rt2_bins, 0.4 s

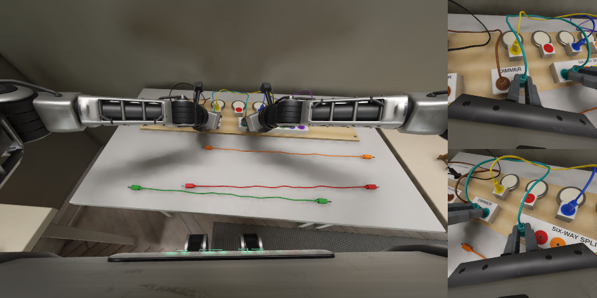R 524 -93 63, 62 36 -70, 50 -86 0, 12. L 534 33 63, 64 -31 -70, -43 -90 0, 12. Base. Head -1 55. Camera 111 -1 465, 57 -1 -82, -1 -100 0

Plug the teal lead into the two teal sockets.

0 129 129 120 128 128 128 255 129 127 120 128 128 128 255 128 128 128 128 128
